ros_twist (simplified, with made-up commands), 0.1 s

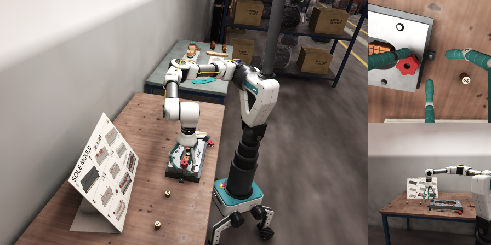R 507 200 87, 0 0 -100, 77 64 0, 64, tips 0 -42 200, 31 18 199, -32 18 200. Base. Camera 876 993 900, -34 -77 -55, -93 36 7

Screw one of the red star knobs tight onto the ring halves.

twist: {linear: {x: -0.006, y: -0.044, z: 0.057}, angular: {x: 0.00, y: 0.00, z: 0.00}}
gripper: {position: 0.058}
thumb: {thumb_x: 0.000, thumb_y: 0.010, thumb_z: -0.001}
index: {index_x: 0.000, index_y: 0.000, index_z: 0.000}
middle: {middle_x: 0.000, middle_y: 0.000, middle_z: 0.000}
cmd_vel: {linear: {x: 0.000, y: 0.000}, angular: {z: 0.00}}
